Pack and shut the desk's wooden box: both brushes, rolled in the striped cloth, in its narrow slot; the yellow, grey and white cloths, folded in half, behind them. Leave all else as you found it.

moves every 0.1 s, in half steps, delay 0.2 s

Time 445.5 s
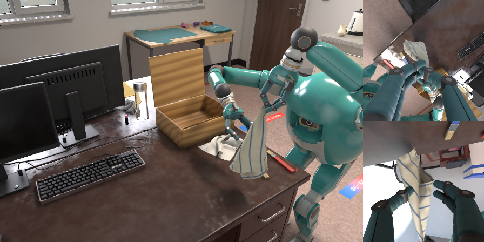C530 R566654487526546415596499530040t500471646i512528647m488528647e551635610 L574605455475596509404474509000t500497643i512497647m488496647e649590435

R507502503500508500500 L496500499504466501500
R506502501500508500500 L496500499504468499500
R506500501502508502500 L494500501504468499500
R507502503502508502500 L494500499504468499500
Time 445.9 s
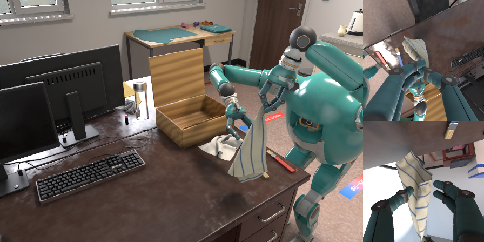C530 R567654487521547414597499524040t500471646i512528647m488528647e552632611 L573605454473596505405474483000t500497643i512497647m488497647e650589435

R507502503500508500500 L494500499504468499500
R507502503500506500500 L494500499504468499500
R505502503500508500500 L494500501504468501500
R507500503500508500500 L494500501506466501500
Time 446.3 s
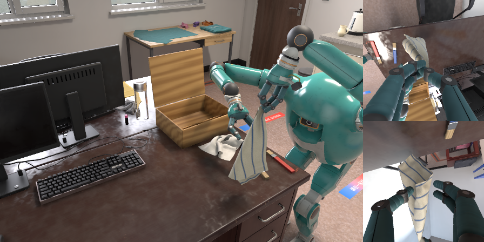C530 R568655488515547413598500517040t500471646i512528647m488528647e553630612 L572605454473596501412475460000t500497643i512497647m488497647e649588437

R506500501502508500500 L496500499508468500500e501490506
R506502501502508500500 L496500499508468500500
R508502500500508500500 L496500499509468502500
R507502503500508500500e502494498 L494500499509468502500
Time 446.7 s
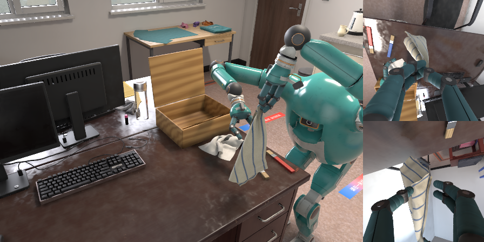C530 R570655488510548413599500512040t500471646i512528647m488528647e553629612 L570605454473596499425478438000t500497643i512497646m488497646e648587438

R506500501502508500500 L493500497509468502500
R508502500502508500500 L494500499508468500500
R508502500500508500500 L496500499508468500500
R506502501500508500500 L496500499509468502500
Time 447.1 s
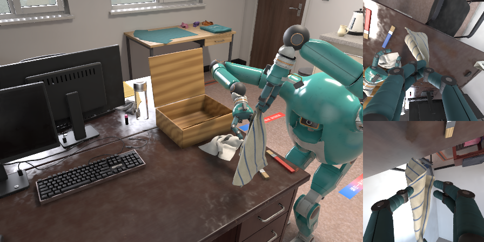C530 R571655488505548413600499505040t500471646i512528647m488528647e553628612 L569605454472596498443481420000t500497643i512498646m488497646e648586439

R508502500502508500500 L496500499509468502500
R508502498502508500500 L494500499509470502500
R508502498500508502500 L494500501509470502500
R508502500500510500500 L494500501508468500500
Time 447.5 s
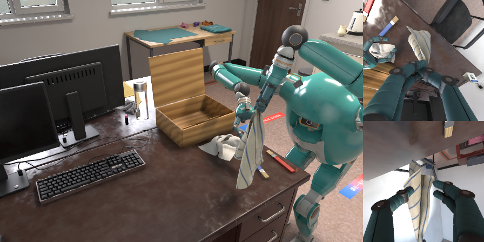C530 R572656488500549413600499499040t500471646i512528647m488528647e552629610 L568605454471596497465487407000t500497643i512498646m488497647e648586440

R508502500500510500500 L496500499508468500500
R508502498502508500500 L496500499509468502500
R508502498502508500500 L496500499509468502500
R510502498500508500500 L496500499509468502500
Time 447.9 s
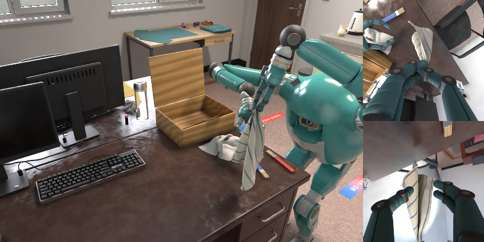C530 R574656488493549413600499492040t500471646i512528647m488528647e551631608 L567605454472596496488492401000t500497643i512498646m488497647e647585441

R508502498500506500500 L494500499509472502500
R506500499500506500500 L496500499506476501500
L498500500504482501500
R502500500500504502500 L498500502504490501500
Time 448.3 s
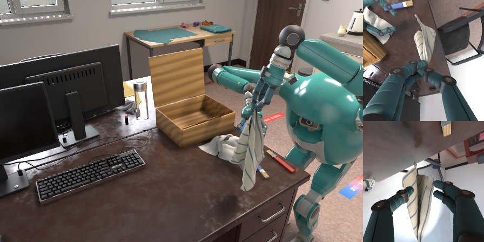C530 R576657488489550414599499486040t500471646i512528647m488528647e550632605 L566605453471596496512499401000t500496643i512498646m488497647e647585442

L498498500502494500500
hold
L500500502
hold
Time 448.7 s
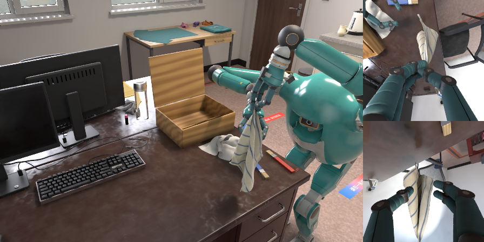C530 R576657488486550414599500484040t500471646i512528647m488528647e550633603 L565605453471596495521502402000t500496643i512499646m488497647e646584442

hold
hold
hold
hold
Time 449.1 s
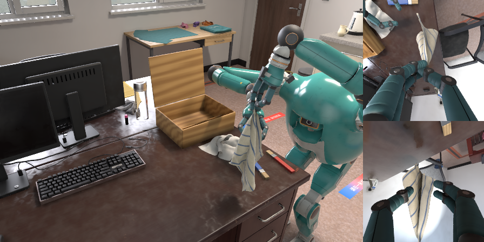C530 R576657488486550414599500484040t500471646i512528647m488528647e550633603 L565605454471596495522501402000t500496643i512499646m488497647e646584442

hold
hold
hold
hold
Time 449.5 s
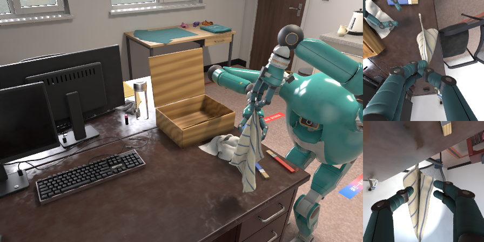C530 R576657488486550414599500484040t500471646i512528647m488528647e550633603 L565605454471596495522501402000t500496643i512499646m488497647e646584442

hold
hold
hold
hold
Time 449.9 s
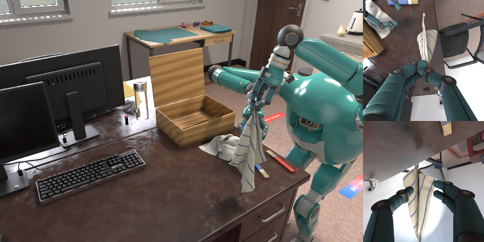C530 R576657488486550414599500484040t500471646i512528647m488528647e550633603 L565605454471596495522501402000t500496643i512499646m488497647e646584442

hold
hold
hold
hold
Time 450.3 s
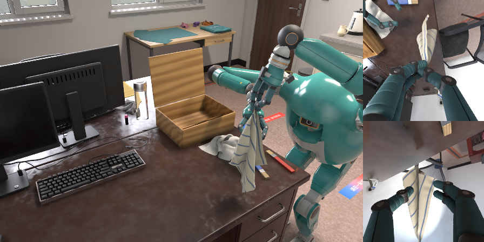C530 R576657488486550414599500484040t500471646i512528647m488528647e550633603 L565605454471596495522501402000t500496643i512499646m488497647e646584442

hold
hold
hold
hold
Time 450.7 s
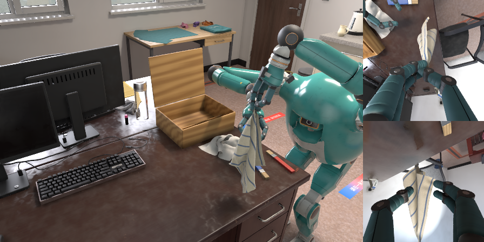C530 R576657488486550414599500484040t500471646i512528647m488528647e550633603 L565605454471596495522501402000t500496643i512499646m488497647e646584442

hold
hold
hold
hold
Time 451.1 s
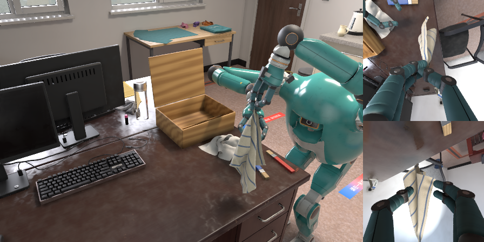C530 R576657488486550414599500484040t500471646i512528647m488528647e550633603 L565605454471596495522501402000t500496643i512499646m488497647e646584442

hold
R502502500 L498500498502498500500
R502502498500502500500 L496500499502496502500
R501500496500506500500 L494500499502492502500
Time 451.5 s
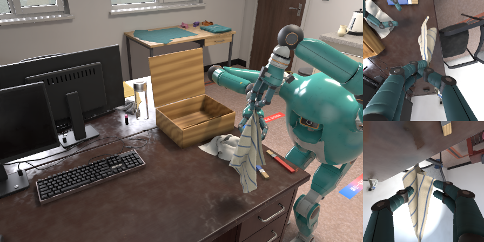C530 R576657488486550414599500484040t500471646i512528647m488528647e550633603 L565605454471596495522502402000t500496643i512499646m488497647e646584442

R501500494500508500500 L493500497504488501500
R503502493500510500500 L491500496504484501500
R502502491498512500500 L489500496504482501500t500479485i500516490
R502502491498512500500 L489500496506482501500
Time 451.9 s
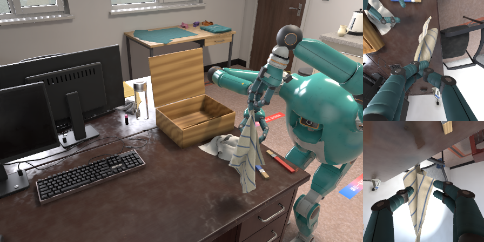C530 R576657487482550415598500479040t500471646i512528647m488528647e549634600 L564605453471596496529504404000t500495642i512503644m488496647e645585443

R502502491500512500500t500499500i500501500m500501500 L489500496506480501500
R502502491500512500500 L489500496504480501500
R502502491498512500500 L489500496504482501500
R502502491498512500500 L489500496506482501500
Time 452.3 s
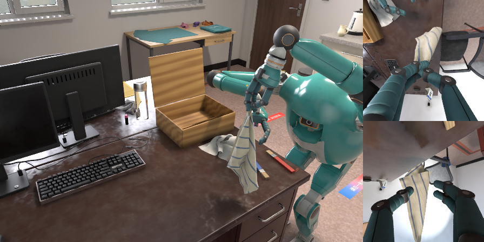C530 R577657485474549417595500470040t500471646i512528647m488528647e548636594 L561605452471596495542508410000t500495642i512503644m488496647e643585445

R502502489498510500500 L489500496506482501500
R502502489498510500500 L489500496505482503500
R502502491500512500500 L489500498505482503500
R502502491500512502500 L489500496506482501500
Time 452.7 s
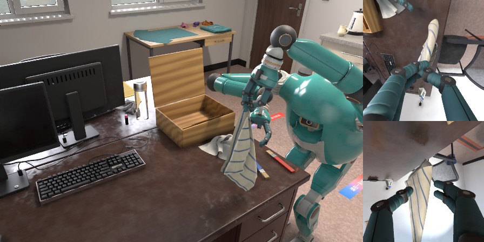C530 R577658483467548418593500462041t500470646i512529647m488529647e547638587 L559605452471596496554512417000t500495642i512503644m488496647e641585448

R502502491498512502500t500499500i500501500m500501500 L489500496506482501500
R500502492498512500500 L489500496506480501500
R500500490500512500500 L489500496504480501500
R502500489500512500500 L489500496504482501500
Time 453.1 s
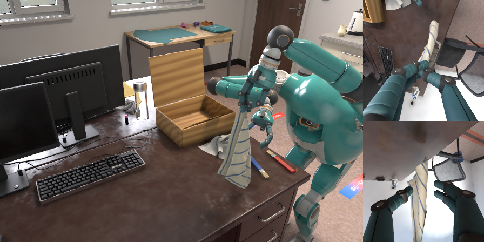C530 R577658481459547421589500454042t500470646i512529647m488529647e548640579 L556605451471596496565517426000t500495642i512503644m488496647e639585450

R504502491498512500500 L489500496506482501500
R503502493498510500500 L491500496506484501500
R501502494498508500500 L491500498504486501500
R501502496500506500500 L494500499502490502500
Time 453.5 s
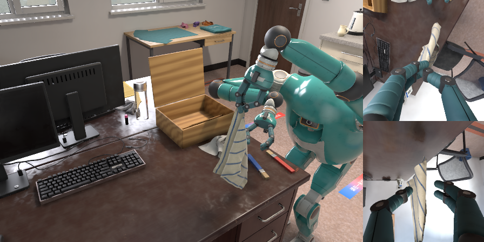C530 R577658479452546425584500446043t500469646i512529647m488529647e549641571 L554605450471596496575520437000t500495642i512503644m488496647e636586454

R501500496500504500500 L496500499500494500500
L498500500500496500500
hold
hold
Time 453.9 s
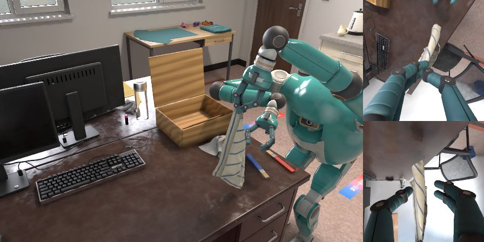C530 R577659478450546427582499443043t500469646i512529647m488529647e549642567 L553605450471596495579521442000t500494642i512503644m488496647e634586456

hold
hold
hold
hold
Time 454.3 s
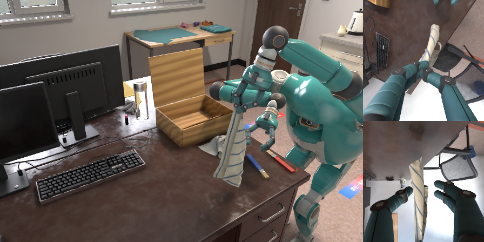C530 R577659478450546427582499443043t500469646i512529647m488529647e550642567 L553605450471596495579521443000t500494642i512503644m488496647e634586456

hold
hold
hold
hold
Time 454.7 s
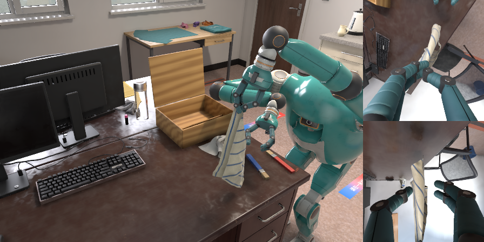C530 R577659478450546427582499443043t500469646i512529647m488529647e549642567 L553605450471596495579521443000t500494642i512503644m488496647e634586456

hold
hold
hold
hold
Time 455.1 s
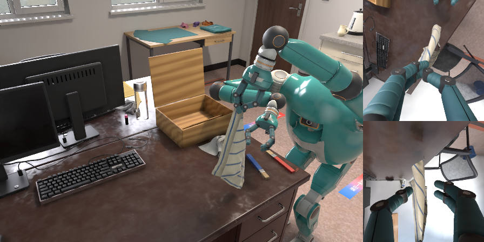C530 R577659478450546427582499443043t500469646i512529647m488529647e549642567 L553605450471596495579521443000t500494642i512503644m488496647e634586456

hold
hold
hold
hold
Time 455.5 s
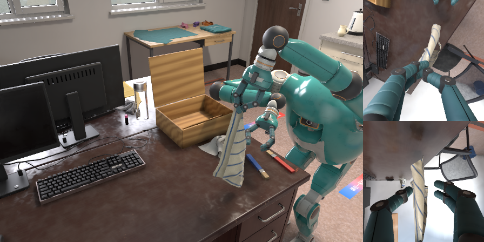C530 R577659478450546427582499443043t500469646i512529647m488529647e549642567 L553605450471596495579521443000t500494642i512503644m488496647e634586456

hold
hold
hold
hold
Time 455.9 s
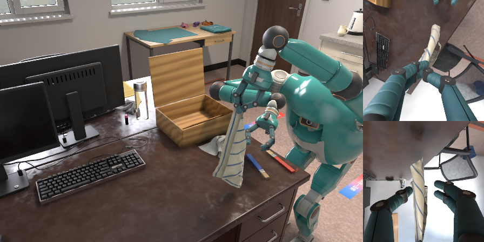C530 R577659478450546427582499443043t500469646i512529647m488529647e549642567 L553605450471596495579521443000t500494642i512503644m488496647e634586456

hold
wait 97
R498500502500498500500 L502500500500502500500
R495500507500496500500e498492517 L504500499500506500500
R494500510500492500500e493490532 L506500499500510500500
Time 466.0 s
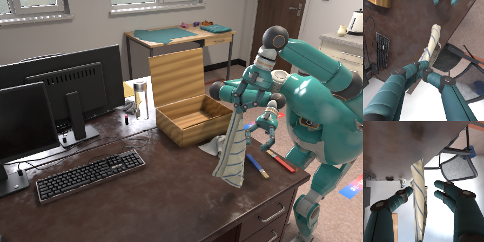C530 R577659478450546427582499443043t500469646i512529647m488529647e549642567 L553605450471596495579521443000t500494642i512503644m488496647e634586456

R492500512500488500500 L508500500500514500500
R491500514500484500500 L510500500500518500500
R489500517500482500500 L512500499500520500500
R488500517500482500500 L514500499500520500500
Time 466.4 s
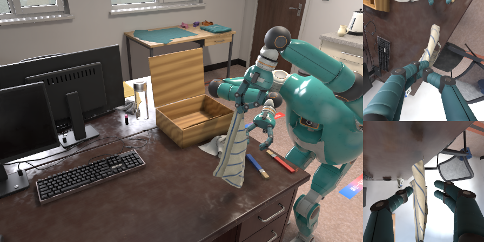C530 R576659480454546424585499448043t500469646i512529647m488529647e548640573 L554605450470596497575521437000t500494642i512503644m488496647e636586454

R488500517500482500500 L514500499500520500500
R489500515500480500500 L512500499500520500500
R489498515500480500500 L513500501500520500500
R489500515500482500500 L513500501500520500500
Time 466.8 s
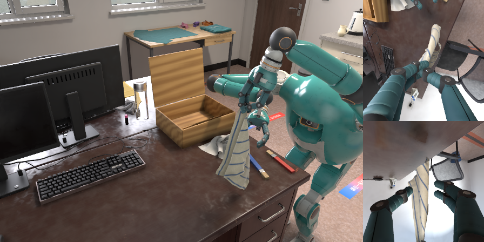C530 R574659483464546419592500460043t500469646i512529647m488529647e547639588 L557605450470595502564521426000t500494642i512503644m488496647e639586449

R489500513500482500500 L513500501500520498500
R488502511500482500500 L513500501502520498500
R488500511500482500500 L513500501502520500500
R490500509500482500500 L512500499500520500500
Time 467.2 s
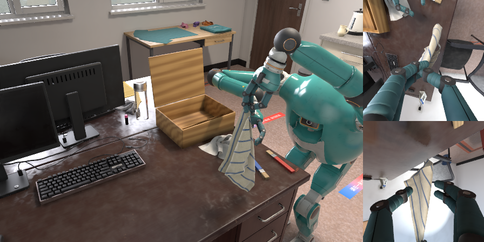C530 R572659486477546414596500474043t500469646i512530647m488529647e549636601 L560605450471596506552521417000t500494642i512503644m488496647e641587446

R492500508500482500500 L513500501500520500500
R492502508500482500500 L513500503500520500500
R491500506500484500500 L513500501500520500500
R491500504500486500500 L513500501500520500500
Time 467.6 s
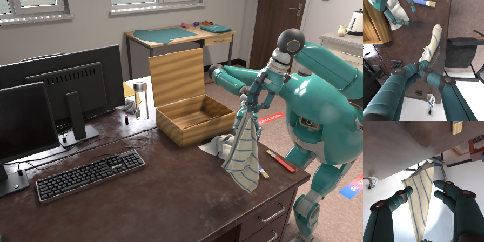C530 R570659488489546412599500487043t500469646i512530647m488529647e551633609 L562605450473596511539522411000t500494642i512503644m488496647e642588444

R489502505500486500500 L513500501500522500500
R489502507500484500500 L511500504500522500500
R489500505500484500500 L511500504500520500500
R486500503500486500500 L513500503500520500500
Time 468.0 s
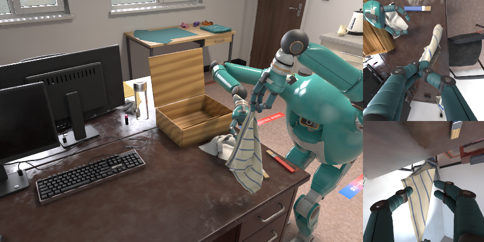C530 R568659489499546411600500499043t500469646i512530647m488529647e553629614 L565605451475596515524522405000t500494642i512503644m488496647e644588441

R486500501500486500500 L513500501500520500500
R486502501502486500500e502486500 L511500502500520500500
R486500501500486500500e500496500 L511500504500520500500
R486500501500486500500e498510500 L513500503500520498500
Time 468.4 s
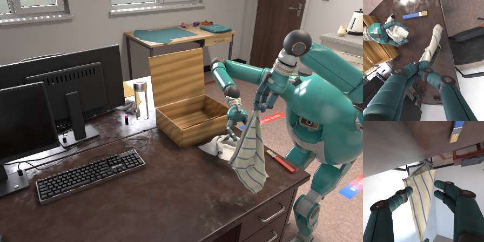C530 R566659490509546411600500510043t500469646i512530647m488529647e554626615 L568605452477595519509522403000t500494642i512503644m488496647e645589440

R485502499500486500500e497512495 L513500503500520500500
R485500497500484500500 L511502504500520500500
R487498497500484500500 L513500503500520500500
R487500497500486500500 L512498506500520500500
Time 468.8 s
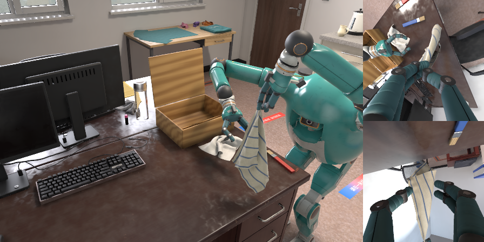C530 R562659490518546413598499520043t500469646i512530647m488529647e554626615 L571605452480595522494522403000t500494641i512503643m488496647e645589439

R487500497500486500500 L512500506500520500500
R487500497500486500500 L511500504500518500500
R489500496498488500500 L509500502500516500500
R493500495498492500500 L507500503500512500500
